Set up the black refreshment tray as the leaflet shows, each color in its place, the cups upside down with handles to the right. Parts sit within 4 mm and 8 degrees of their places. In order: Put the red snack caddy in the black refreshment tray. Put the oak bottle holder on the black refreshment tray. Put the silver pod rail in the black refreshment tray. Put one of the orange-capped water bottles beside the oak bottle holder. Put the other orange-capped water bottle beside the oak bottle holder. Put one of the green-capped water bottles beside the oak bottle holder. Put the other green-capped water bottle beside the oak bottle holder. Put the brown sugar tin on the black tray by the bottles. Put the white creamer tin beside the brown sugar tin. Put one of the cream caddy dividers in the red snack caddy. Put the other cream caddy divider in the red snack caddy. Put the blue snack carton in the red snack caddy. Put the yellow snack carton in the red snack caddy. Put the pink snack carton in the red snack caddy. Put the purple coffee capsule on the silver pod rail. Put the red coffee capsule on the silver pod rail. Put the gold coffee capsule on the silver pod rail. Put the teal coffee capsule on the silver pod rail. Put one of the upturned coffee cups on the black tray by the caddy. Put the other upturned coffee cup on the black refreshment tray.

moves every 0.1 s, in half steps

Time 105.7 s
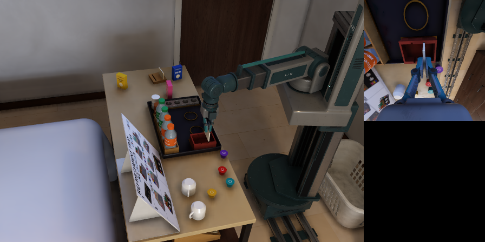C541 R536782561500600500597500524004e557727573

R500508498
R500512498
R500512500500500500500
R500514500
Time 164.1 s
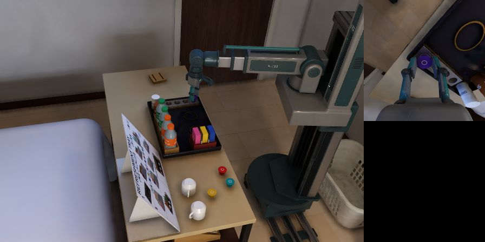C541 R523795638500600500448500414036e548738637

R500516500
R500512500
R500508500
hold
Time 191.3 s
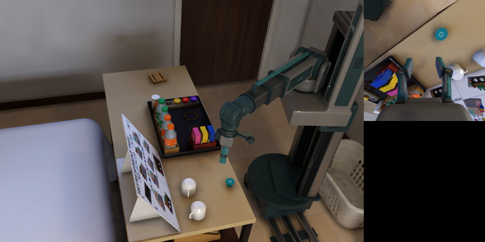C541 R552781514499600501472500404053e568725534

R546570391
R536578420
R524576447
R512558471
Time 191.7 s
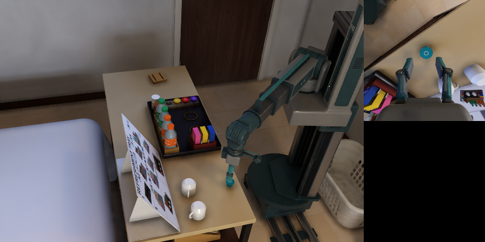C541 R557792502500600501472500404053e572734522

R506538487
hold
hold
R500502500
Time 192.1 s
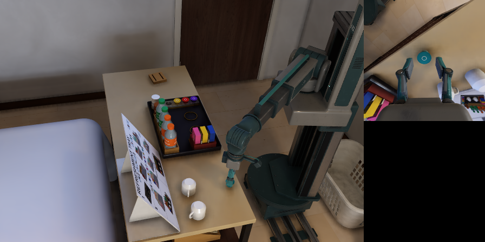C541 R558796500500600500472500404053e573738520

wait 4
R500508500
R500516500
R500522500
R500524500
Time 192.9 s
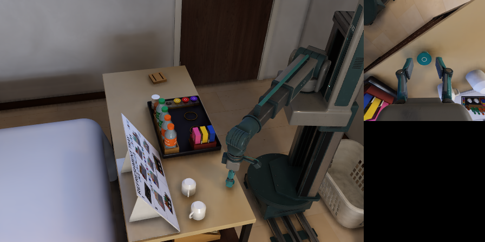C541 R558797500500600500472500404053e573740520

R500520500
R500516500
hold
hold
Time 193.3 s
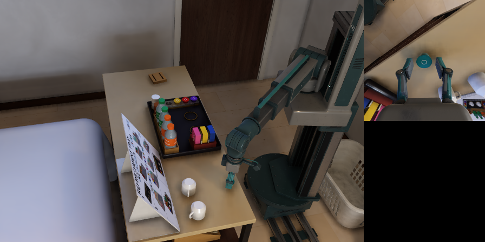C541 R558800500500600500472500404053e573742520

R500502500
R500500500500500498480
hold
R500500500
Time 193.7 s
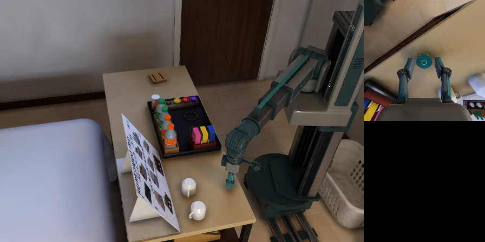C541 R558800500500600500472500404044e573742520

R500500500500500500500
hold
hold
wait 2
R500482502
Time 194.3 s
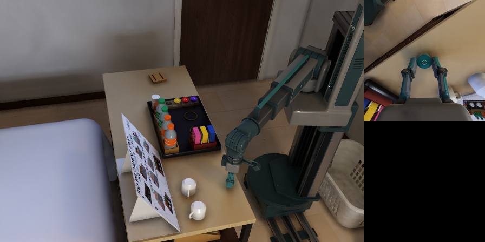C541 R558800500500600500472500404036e573742520

R497458506
R489422521
R480398538
R467390564
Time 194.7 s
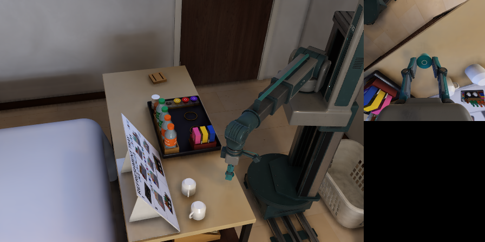C541 R556789504500600500472500404036e572735522

R455398589
R444416609
R438434622
R435450630
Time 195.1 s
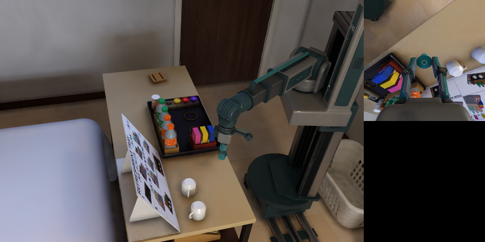C541 R547776520500600500472500404036e566722535

R432462634
R432472638
R430480637
R430486639
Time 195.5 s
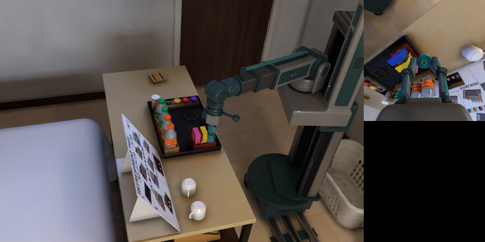C541 R538771538501600500472500404036e557718554

R430490639
R430494639
R430498639
R430502639
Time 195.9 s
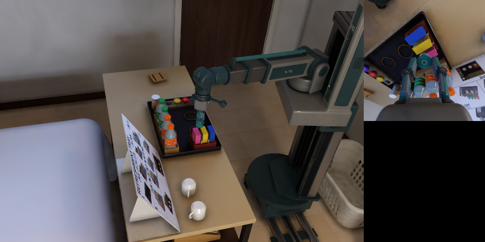C541 R525770562501600500472500404036e548717572

R430506639
R430508639
R430510639
R430512639
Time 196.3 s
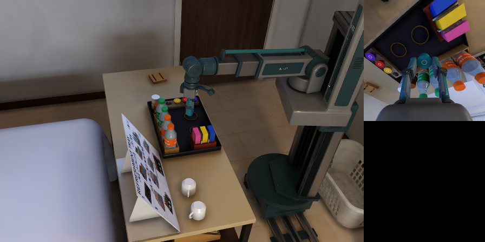C541 R514771584501600500472500404036e539718590

R430514639
R430520637
R430524637
R430534635
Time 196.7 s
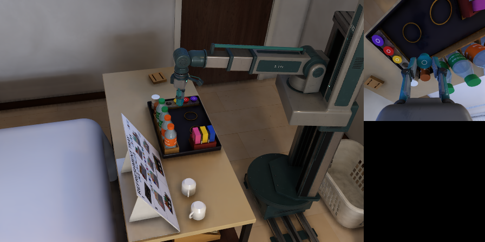C541 R503774605500600500472500404036e529720607

R432542634
R436556624
R443570613
R455578587
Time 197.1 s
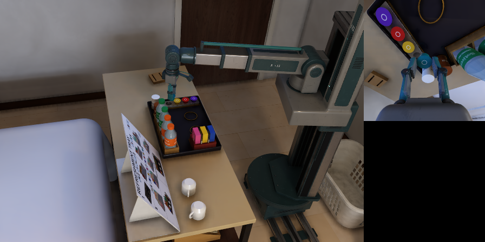C541 R494782622501600500472500404036e519726624

R471576561
R483558532
R494540515
hold
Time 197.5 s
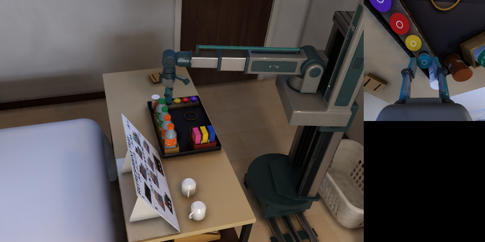C541 R490792630500600500472500404036e515735630

hold
hold
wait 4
R500502500
R500506500
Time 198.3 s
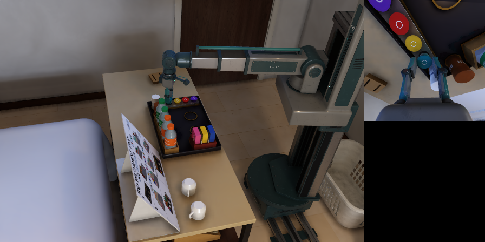C541 R490793630500600500472500404036e515736630

R500512500
R500518500
R500520500
R500518500
